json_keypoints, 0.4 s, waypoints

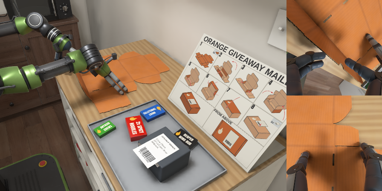R 574 -126 19, 52 -3 -86, 0 -100 4, 126, tips 0 -76 146, 12 74 147, -12 74 146. L 436 35 63, 21 -21 -96, 59 -75 29, 45, tips 0 33 130, 12 -27 128, -12 -32 130. Base. Camera 234 -932 624, 41 67 -62, 86 -51 1
{"right": {"points": [512.0, -122.2, 121.6, 573.9, -53.0, 16.2, 574.2, -199.0, 21.8], "thumb": [0.0, -75.6, 145.6], "index": [11.5, 73.7, 146.7], "middle": [-11.5, 74.4, 145.8]}, "left": {"points": [411.0, 60.3, 178.2, 455.1, 10.8, 73.0, 416.9, 59.8, 54.0], "thumb": [0.0, 32.8, 129.7], "index": [11.5, -27.0, 128.0], "middle": [-11.5, -31.5, 130.5]}, "base": [0.0, 0.0, 0.000]}

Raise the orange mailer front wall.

{"right": {"points": [511.3, -119.5, 101.3, 570.2, -58.0, -7.6, 571.9, -194.8, 2.5], "thumb": [0.0, -72.6, 146.7], "index": [11.5, 73.6, 146.7], "middle": [-11.5, 64.2, 149.6]}, "left": {"points": [424.0, 60.1, 182.2, 463.3, 9.9, 75.7, 426.1, 57.7, 58.2], "thumb": [0.0, 33.5, 129.7], "index": [11.5, -24.2, 130.2], "middle": [-11.5, -31.7, 130.5]}, "base": [0.0, -0.1, 0.000]}
